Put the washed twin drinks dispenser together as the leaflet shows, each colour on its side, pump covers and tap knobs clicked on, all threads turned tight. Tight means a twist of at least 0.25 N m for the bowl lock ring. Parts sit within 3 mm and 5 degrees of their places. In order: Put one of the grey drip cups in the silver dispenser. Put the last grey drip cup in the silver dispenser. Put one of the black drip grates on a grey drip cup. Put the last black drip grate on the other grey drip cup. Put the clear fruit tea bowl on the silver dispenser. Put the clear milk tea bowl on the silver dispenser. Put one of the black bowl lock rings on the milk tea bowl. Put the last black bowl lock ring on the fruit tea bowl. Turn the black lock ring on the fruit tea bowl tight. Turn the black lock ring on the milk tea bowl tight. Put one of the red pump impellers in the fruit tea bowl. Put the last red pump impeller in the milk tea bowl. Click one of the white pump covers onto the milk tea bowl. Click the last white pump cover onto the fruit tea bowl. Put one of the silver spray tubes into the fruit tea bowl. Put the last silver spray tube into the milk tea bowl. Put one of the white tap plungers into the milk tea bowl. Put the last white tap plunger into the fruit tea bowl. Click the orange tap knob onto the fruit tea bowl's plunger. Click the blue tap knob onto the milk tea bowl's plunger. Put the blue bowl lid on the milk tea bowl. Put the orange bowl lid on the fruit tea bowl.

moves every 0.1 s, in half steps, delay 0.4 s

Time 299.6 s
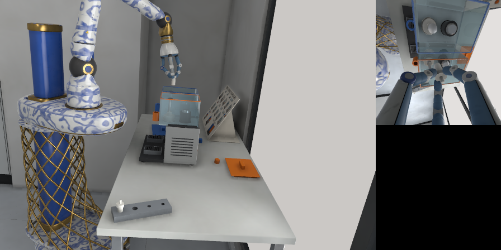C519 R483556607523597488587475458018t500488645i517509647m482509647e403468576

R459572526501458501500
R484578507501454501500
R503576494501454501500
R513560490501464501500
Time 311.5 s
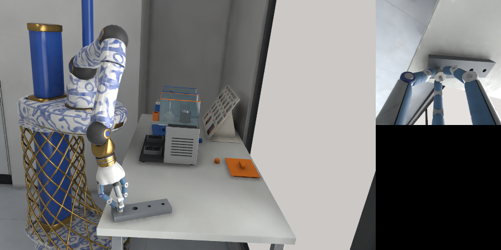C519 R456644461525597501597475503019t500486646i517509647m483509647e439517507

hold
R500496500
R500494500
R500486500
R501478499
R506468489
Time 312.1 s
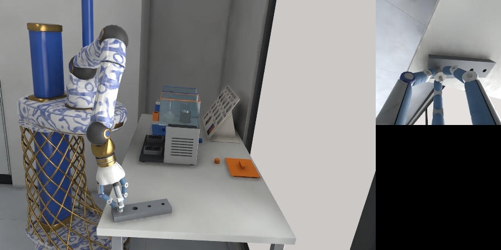C519 R456644461525597501597475503018t500486646i517509647m483509647e439517507

R513462476
R526456458501500499500
R534454443503500500500
R536462440
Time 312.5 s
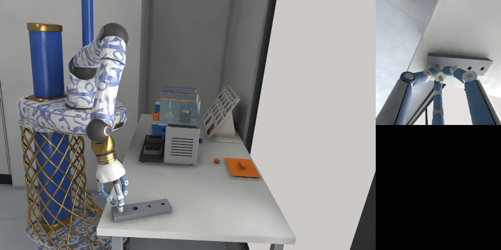C519 R456640461525597501597475503018t500486646i517509647m483509647e439514509

R533468445501500501500
R522478462
R512490480i482492490m518493490
R504496490
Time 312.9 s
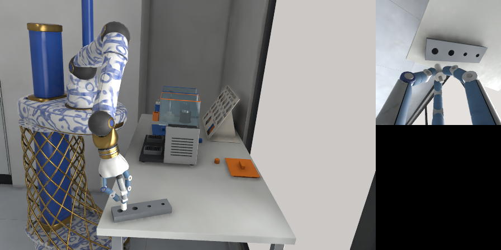C519 R461631451525597502597475503018t500486646i517509647m483509647e440516509

R501498496
hold
hold
B499502500
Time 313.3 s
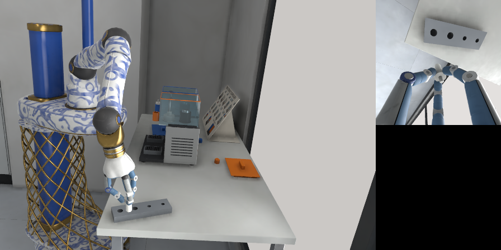C519 R466627444524597503597476503018t500486646i517509647m483509647e441519507

B497507500
B495514500
Rt500511494i481493490 B492521500
B489527499
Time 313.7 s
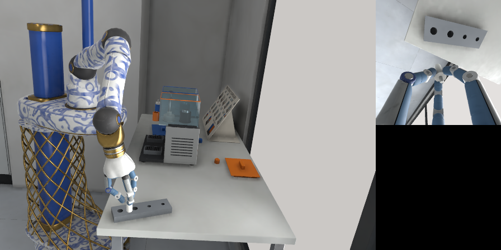C519 R466627444524597503597476503018t500487646i517509647m483509647e441519508

B486533499
B485538499
B484541500
B482544500
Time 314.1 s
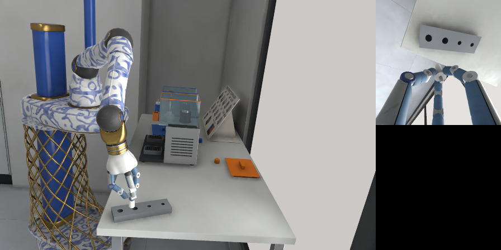C519 R467627453524597503597476503018t500487646i516510647m483510647e442519517

B481546499
B482545499
B482545499
B483543499
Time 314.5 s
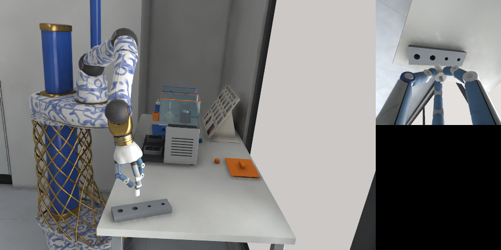C519 R469627472524597503597476503018t500487646i516510647m483510647e444519536

B484539499
B486534500
B488530500
B491524500
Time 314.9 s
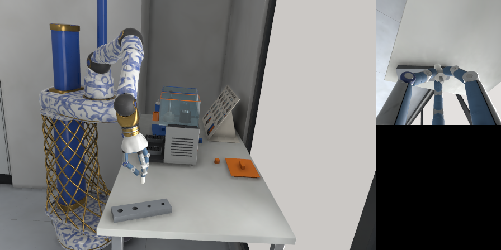C519 R470627493524597503597476503018t500487646i516510647m483510647e446519556

B493517499
B496509499
B500506500
B505512501
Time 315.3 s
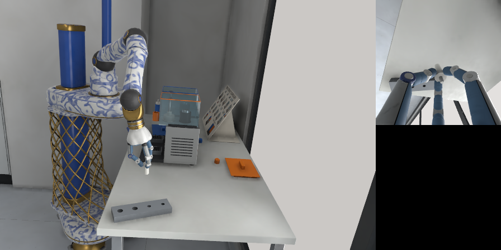C519 R472627507524597503597476502018t500487646i516510647m483510647e447519571

Ri481492490m519493491 B511525501
B517538500
R503500503500500500500 B520547500
R501500501t500509496 B521549501
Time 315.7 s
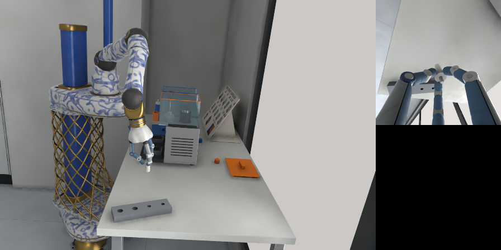C519 R473627510524597503597475502018t500487646i516510647m483510647e449519574

B520546501
B517538501
B511526500
hold
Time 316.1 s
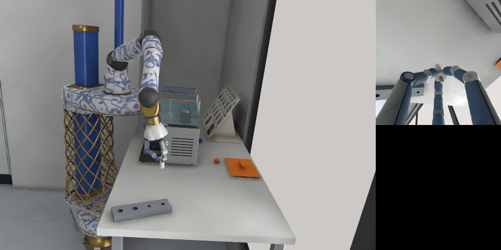C519 R490627524525597503597475502018t500487646i516510647m483510647e465519587

hold
hold
hold
hold
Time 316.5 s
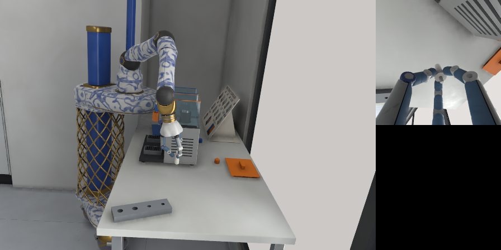C519 R500627532524597503597476503019t500487646i516510647m483510647e475519595

hold
hold
R494496503
R487490507500498500500
